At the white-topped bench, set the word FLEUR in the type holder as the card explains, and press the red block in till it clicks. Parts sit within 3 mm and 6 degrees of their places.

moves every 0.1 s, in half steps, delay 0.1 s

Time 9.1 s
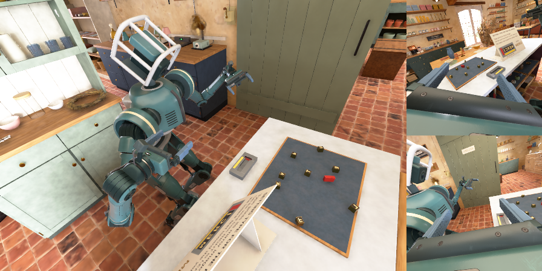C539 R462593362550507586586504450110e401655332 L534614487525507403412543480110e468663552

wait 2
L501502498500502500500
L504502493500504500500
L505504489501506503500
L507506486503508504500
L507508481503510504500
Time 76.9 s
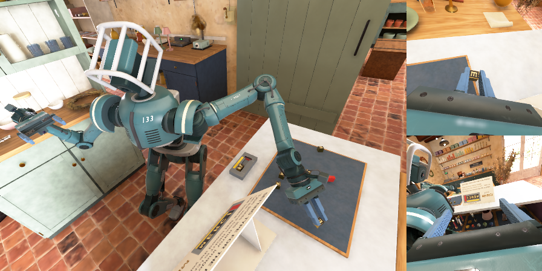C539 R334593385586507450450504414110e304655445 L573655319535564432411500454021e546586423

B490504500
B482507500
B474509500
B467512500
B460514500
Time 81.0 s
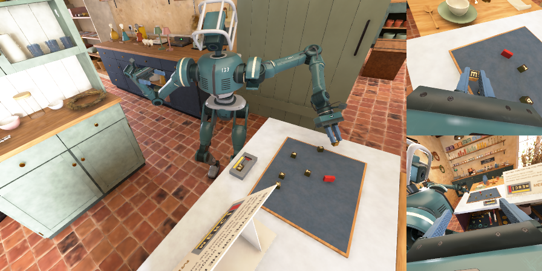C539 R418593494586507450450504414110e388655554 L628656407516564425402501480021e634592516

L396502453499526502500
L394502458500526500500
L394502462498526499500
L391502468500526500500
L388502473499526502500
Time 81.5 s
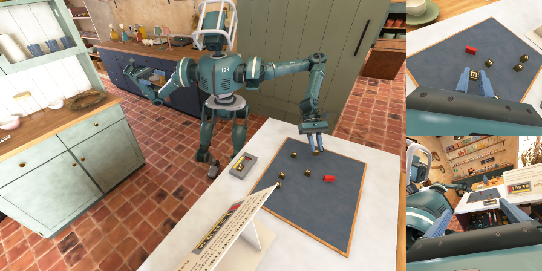C539 R418593494586507450450504414110e388655554 L599656396497564423400500504021e635599501

L390502479499526502500
L389502485500526500500
L386502490500526500500
L385502498500528500500
L386500504499528502500
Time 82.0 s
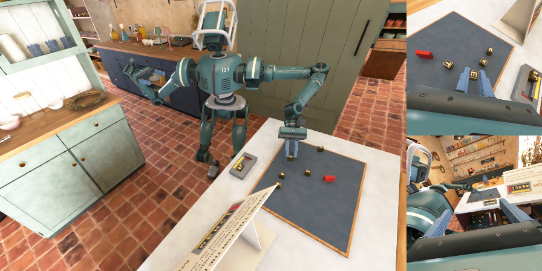C539 R418593494586507450450504414110e388655554 L569657392479564426404500528021e631606485

L388502509500528500500
L388502513500526500500
L390502519500526500500
L394502523499526502500
L407504525499524502500
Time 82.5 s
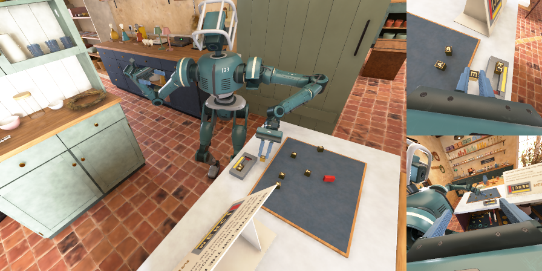C539 R418593494586507450450504414110e388655554 L539658396461564434414500551021e624615471

L422510521500520500500
L440518513500514500500e472518466
L457524505500510500500e478514473
L475520501
L487516498
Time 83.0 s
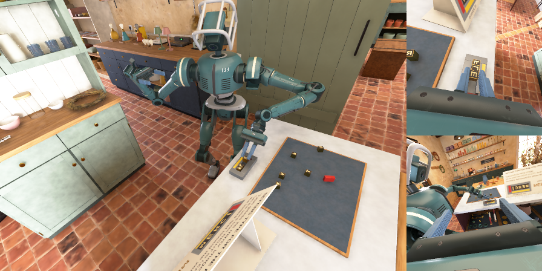C539 R418594494586507450450504414110e388655554 L525662399454564439421500561021e618620462

hold
hold
hold
L500500500
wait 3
L500502500
L496506498
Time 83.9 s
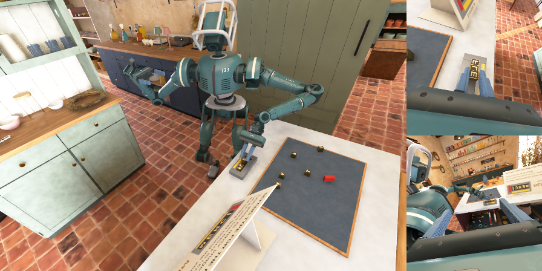C539 R418593494586507450450504414110e388655554 L524664398454564439421500561021e618620462

L496508496
L496510496502502501500
L496510498
L498510499500500500500
L498508499
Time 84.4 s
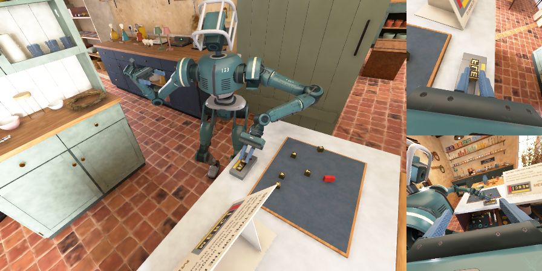C539 R418593494586507450450504414110e388655554 L523666397453564440421500561021e617622461

L498510499
L497510496
L497508496
L498508499
L498506499
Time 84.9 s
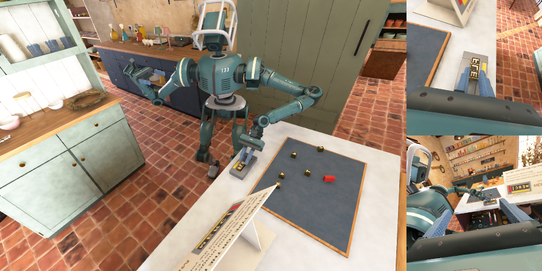C539 R418593494586507450450504414110e388655554 L523669397453565440421500561021e616623461

hold
L498500499
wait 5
L497500496500500500512
hold
hold
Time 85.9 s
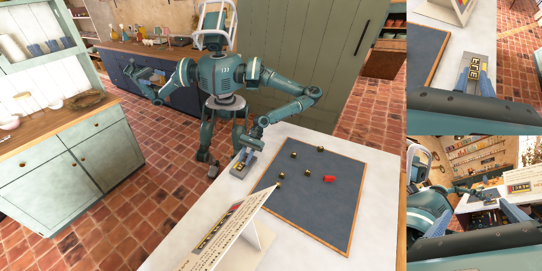C539 R418593494586507450450504414110e388655554 L522669397453565440421500561033e616623460

hold
L502500501
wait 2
L500492500
L502480501500500500504
L510464498500498500500
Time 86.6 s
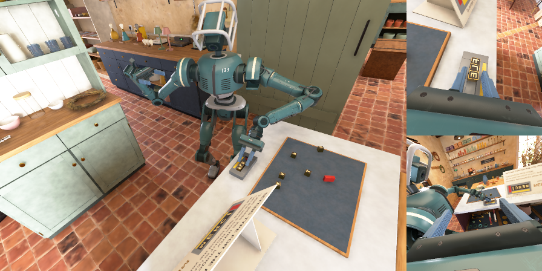C539 R418593494586507450450504414110e388655554 L523668397453565440421500561033e616622461

L522454496500494500500
L552458490500484500500
L582470483500474500500
L603484482500468500500
L612492482499466502500
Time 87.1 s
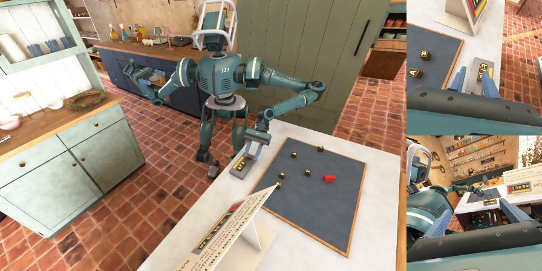C539 R418593494586507450450504414110e388655554 L536658394462565434413500549037e623616469

L615496484497466501500
L615498488498466499500
L615498493498464499500
L615496497500464500500
L615496502500464500500
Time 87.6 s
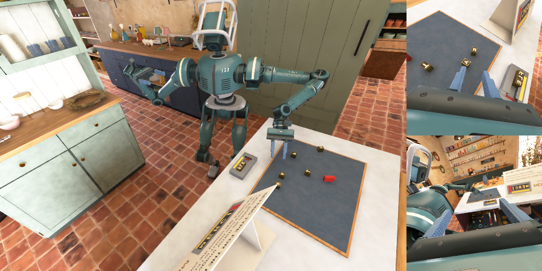C539 R418593494586507450450504414110e388655554 L567657391485563424402500519037e631607483

L615496506500464500500
L615498515499466497500e514474552
L614498521499466497500
L611496529500466500500
L609498537500466500500
